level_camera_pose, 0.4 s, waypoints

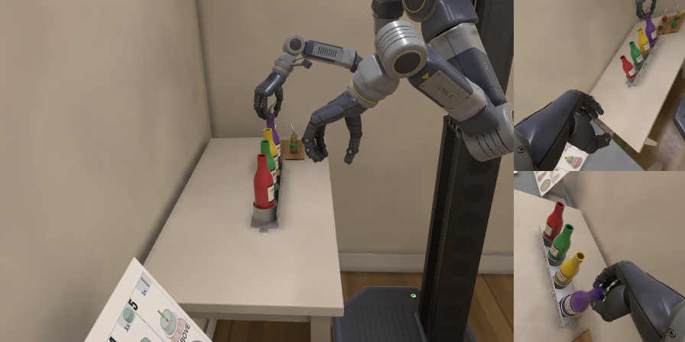R 18 457 1353, -1 100 0, -83 -1 -56, 20, tips 15 32 123, 24 65 126, 4 67 126, -12 59 122, -28 61 109. L 129 340 747, 0 100 0, 82 0 -57, 37, tips 15 -20 124, 21 -73 126, 4 -73 126, -12 -73 122, -27 -75 109. Base. Camera 675, -3 44 90, 100 7 0
R505614588499600500417499444020t500500500i500500500m500500500r500500500l500500500 L532585437500600500582500443037t500500500i500500500m500500500r500500500l500500500 B500500500

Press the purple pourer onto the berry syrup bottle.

R505615588501600500417501444023t500498500i500503500m500502500r500503500l500503500 L532585437500600499582499443037i500499500
